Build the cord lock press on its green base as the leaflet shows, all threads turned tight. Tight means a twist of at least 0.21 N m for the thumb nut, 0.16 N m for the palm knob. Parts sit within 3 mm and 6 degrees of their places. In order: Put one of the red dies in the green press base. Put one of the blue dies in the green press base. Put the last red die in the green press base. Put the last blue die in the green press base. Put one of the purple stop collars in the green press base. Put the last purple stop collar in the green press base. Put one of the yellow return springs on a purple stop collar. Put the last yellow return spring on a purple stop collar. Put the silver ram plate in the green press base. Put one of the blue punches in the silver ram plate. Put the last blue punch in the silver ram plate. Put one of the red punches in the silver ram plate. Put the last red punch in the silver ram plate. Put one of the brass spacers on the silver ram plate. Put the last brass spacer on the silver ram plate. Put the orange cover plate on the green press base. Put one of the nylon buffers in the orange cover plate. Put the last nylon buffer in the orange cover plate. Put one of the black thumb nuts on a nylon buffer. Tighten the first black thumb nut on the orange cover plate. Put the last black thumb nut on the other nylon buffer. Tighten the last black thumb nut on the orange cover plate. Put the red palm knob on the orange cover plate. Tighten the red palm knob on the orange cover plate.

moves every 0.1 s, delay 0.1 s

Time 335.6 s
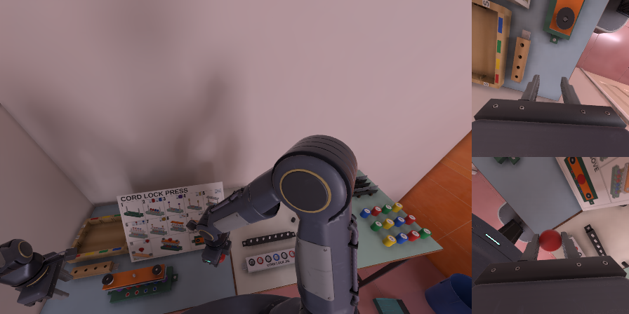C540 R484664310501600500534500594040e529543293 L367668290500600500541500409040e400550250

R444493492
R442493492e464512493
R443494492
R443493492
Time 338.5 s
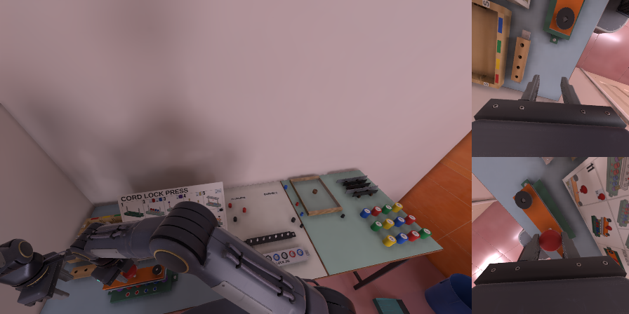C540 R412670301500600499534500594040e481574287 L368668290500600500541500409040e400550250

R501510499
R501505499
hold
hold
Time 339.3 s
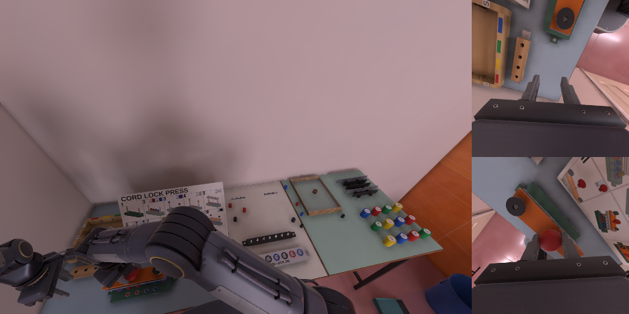C540 R412673301500600500553500585040e479576286 L368668290500600500541500409040e401550250

R501499499500550500500
R501499499500551500500
R501499499501550500500
R501499499501551499500
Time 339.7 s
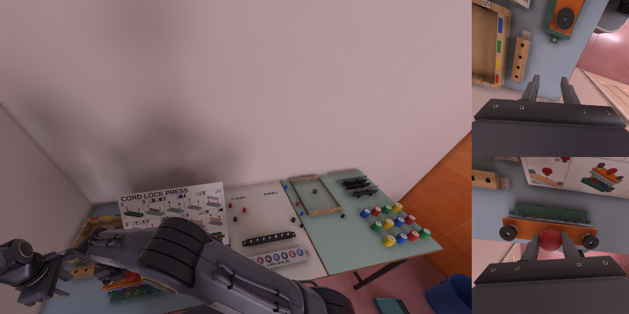C540 R412673301500600500595500530040e477576281 L368668290500600500541500409040e400550250

R501499499500551499500
R501499499500550500500
R501499499501551500500
R501498499501551500500
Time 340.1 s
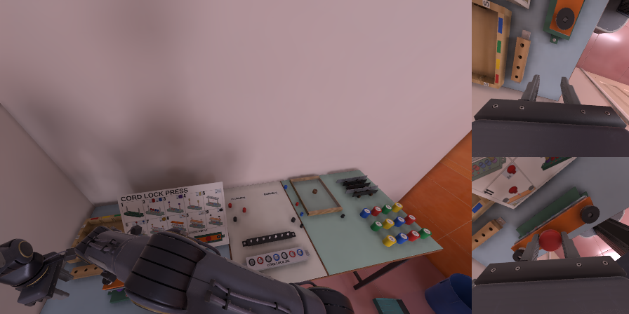C540 R412674301500600500591500459040e476577275 L368668290500600500541500409040e400550250

R500498499501551500500
R500498499500551500500
R500498499500552500500
R500498499501550501500e495507484
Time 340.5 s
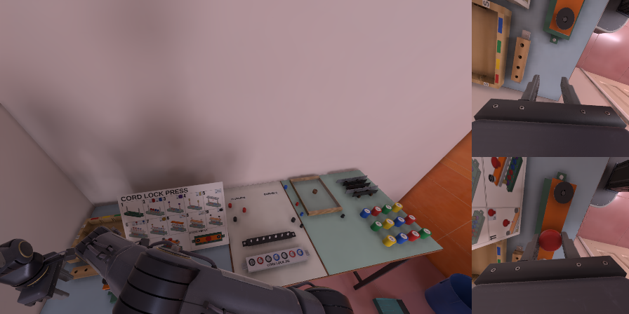C540 R412674301501600499541499409040e474578270 L368668290500600500541500409040e400550250

R500498499501542501500
R500498500501532501510
R500498500500518501500
R500498500500507501500
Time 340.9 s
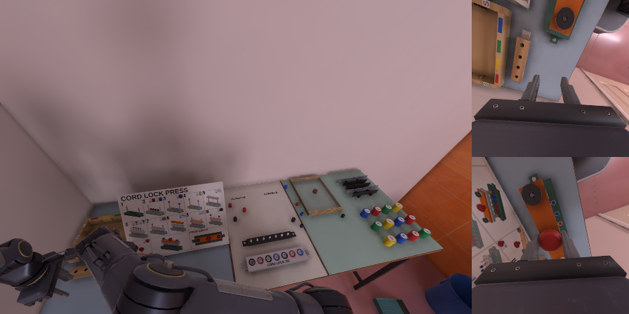C540 R412673301500600500487500401040e473580265 L368667290500600500541500409040e400550250

hold
hold
hold
R501500499500497500500
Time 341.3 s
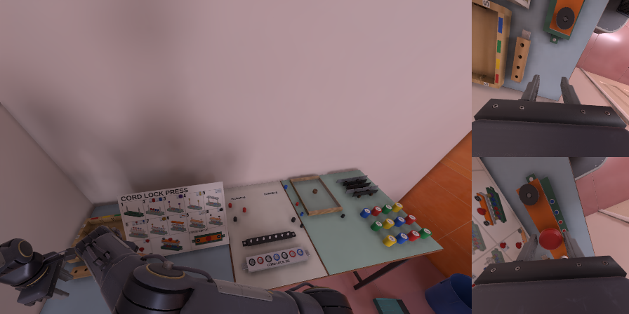C540 R412673301500600500484499401050e473580264 L368667290500600500541500409040e401550250

R501500499500487500500
R501500500500474500500
R501499500500460500500
R501499500500450500500
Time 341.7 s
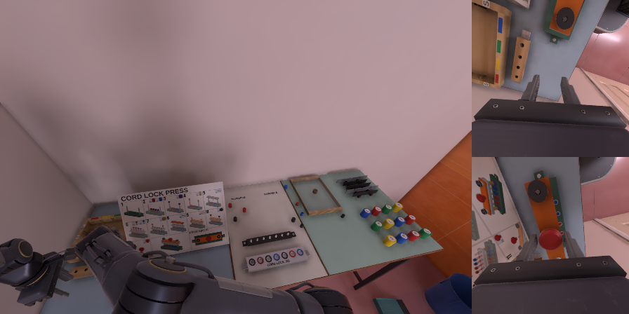C540 R412673301500600499510499400050e473580266 L368667290500600500541500409040e401550250

R502499499500445500500
R502499499500443501500
R502499499500443501500
R501499499500444500500
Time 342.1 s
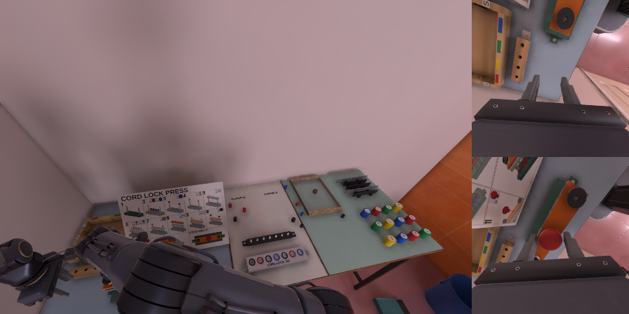C540 R412673301500600500577500436050e475577272 L368667290500600500541500409040e401550250

R501499499500444500500
R501499500500444500500
R501499500500444500500
R501499499500444500500
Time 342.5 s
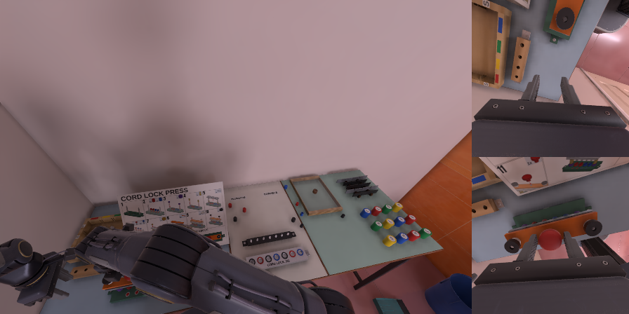C540 R412673301500600500599500511050e477576278 L368667290500600500541500409040e401550250

R501499499500443500500
R501499499500443500500
R501499500500442500500e502502513
R502499499500443500500
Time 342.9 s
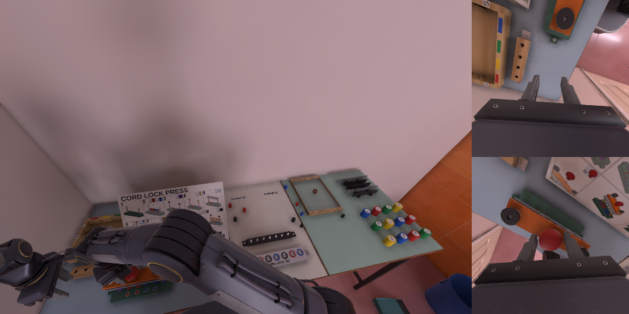C540 R412673301500600500561500579050e479576284 L368667290500600500541500409040e401550250

R502500499500443500500
R502500499500443500500
R501499500500444500500
R501499499500443500500
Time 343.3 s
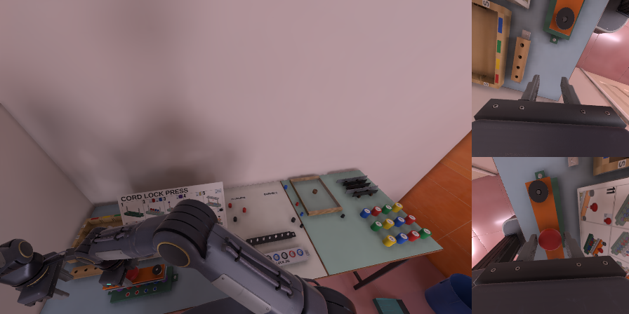C540 R412673301500600500484500599050e480577290 L368668290500600500541500409040e400550250

R501499499500443500500
R501500499500444500500
R501500500500443500500
R501499499500443500500
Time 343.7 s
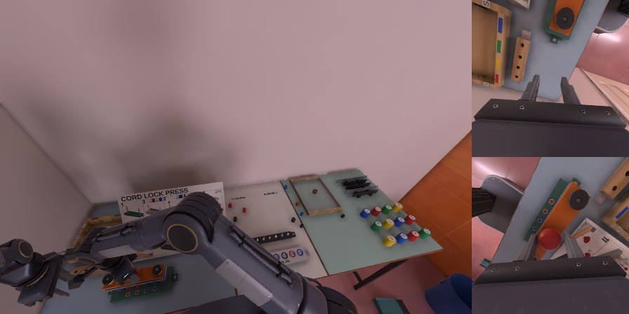C540 R412673301500600500418500557050e482579296 L368668290500600500541500409040e400550250

R501499499500444500500
R501500499500443500500
R501500499500443500500
R501499499499444500500
